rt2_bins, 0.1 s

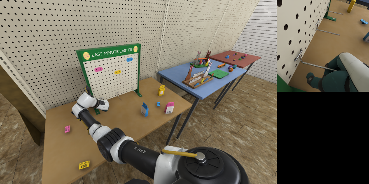R 669 -217 851, 40 7 -91, -19 -97 -16, 0, tips 47 44 119, 19 32 78, 5 40 64, -10 38 59, -21 38 54. Base. Head -41 35. Camera 86 -60 1438, 59 -53 -61, -65 -76 3

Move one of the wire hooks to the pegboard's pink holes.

0 128 128 133 128 124 128 255 128 128 128 128 128 128 128 128 128 128 128 128 128 128 128 128 128 128 128 128
